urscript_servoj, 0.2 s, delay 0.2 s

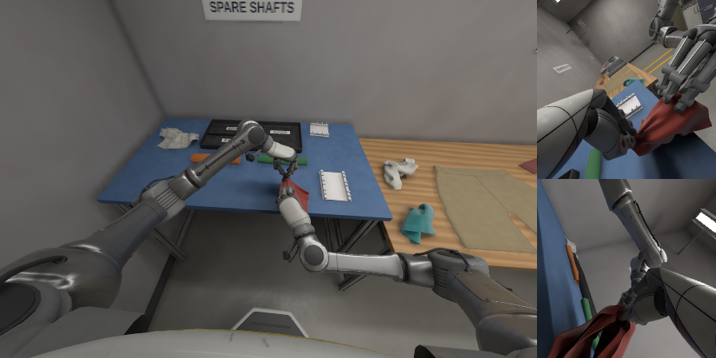R joints 32 38 -84 113 -66 -68 71, 527 -24 110, 91 -1 -42, 34 61 72, 0, tips 17 45 136, 27 55 136, 4 53 135, -11 51 132. L joints 48 24 -37 94 79 -72 -35, 632 -29 107, 0 -20 -98, 0 98 -20, 0, tips 16 -36 133, 25 -50 134, 7 -50 135, -11 -51 132. Torso joints 834. Base. Head 5 48. Camera 135 7 630, 66 6 -75, 9 -100 0
servoj([0.5625, 0.6615, -1.4674, 1.9806, -1.1498, -1.1793, 1.2464]) # right
rq_move(255) # right
set_thumb([0.017, 0.045, 0.136]) # right
set_index([0.027, 0.055, 0.136]) # right
set_middle([0.004, 0.053, 0.135]) # right
set_ring([-0.011, 0.051, 0.132]) # right
servoj([0.8390, 0.4221, -0.6539, 1.6329, 1.3731, -1.2491, -0.6076]) # left
rq_move(255) # left
set_thumb([0.016, -0.036, 0.133]) # left
set_index([0.025, -0.050, 0.134]) # left
set_middle([0.007, -0.050, 0.135]) # left
set_ring([-0.011, -0.051, 0.132]) # left
set_torso([0.834])
set_base([0.000, 0.000, 0.0000])
set_head([0.0873, 0.8381])

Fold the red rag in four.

servoj([0.6317, 0.6125, -1.5500, 1.9345, -1.0793, -1.1268, 1.0718]) # right
rq_move(254) # right
set_thumb([0.024, 0.089, 0.111]) # right
set_index([0.018, 0.029, 0.123]) # right
set_middle([0.005, 0.042, 0.129]) # right
set_ring([-0.011, 0.052, 0.132]) # right
servoj([0.7524, 0.4708, -0.6057, 1.6437, 1.4351, -1.2193, -0.7186]) # left
set_thumb([0.021, -0.072, 0.116]) # left
set_index([0.018, -0.030, 0.123]) # left
set_middle([0.005, -0.039, 0.128]) # left
set_ring([-0.011, -0.052, 0.132]) # left
